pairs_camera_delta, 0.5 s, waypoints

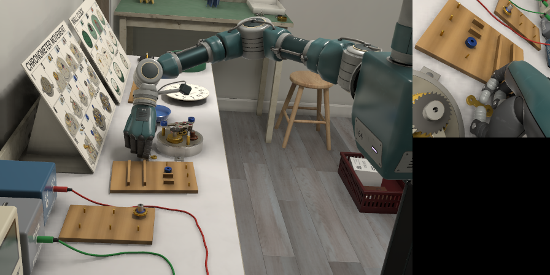R -154 57 1326, -7 90 43, -3 43 -90, 0, tips 18 36 105, 19 55 106, 6 43 67, -9 40 59, -21 39 54. Camera 623, 8 -90 -43

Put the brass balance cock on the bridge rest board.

position x=+2 y=-15 z=-5 rotation rx=+0.1 ry=+1.4 rz=+0.5 thumb thumb_x=+0 thumb_y=+3 thumb_z=-1 index index_x=+0 index_y=-4 index_z=+0 middle middle_x=+0 middle_y=+1 middle_z=-3 ring ring_x=-1 ring_y=+1 ring_z=-1 little little_x=+0 little_y=+2 little_z=-1
